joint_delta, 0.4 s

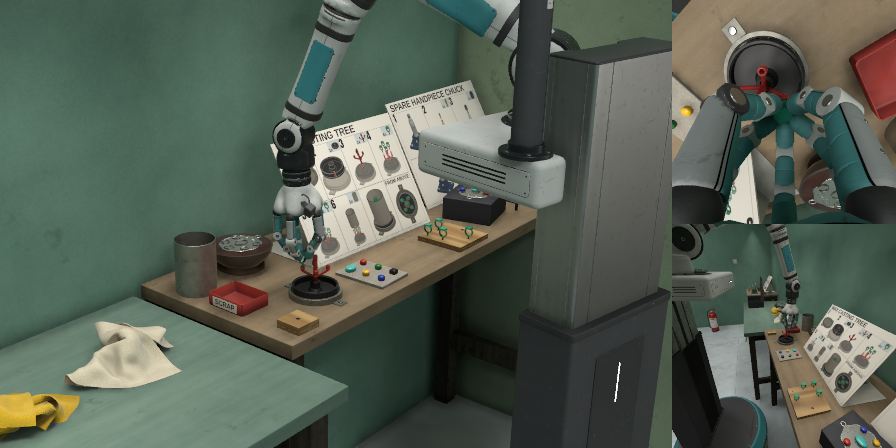R joints -30 53 105 3 26 15, 467 246 99, -8 -2 -100, 97 21 -8, 14, tips 0 -17 145, 16 -4 146, 7 11 145, -7 12 145, -15 -4 145. Torso joints 862. Base. Camera -1045 1407 865, 72 -60 -35, -64 -77 1

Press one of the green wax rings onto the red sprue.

R516433544497522502507t500498500i502499500m503504501r497504501l496498501 B500500500
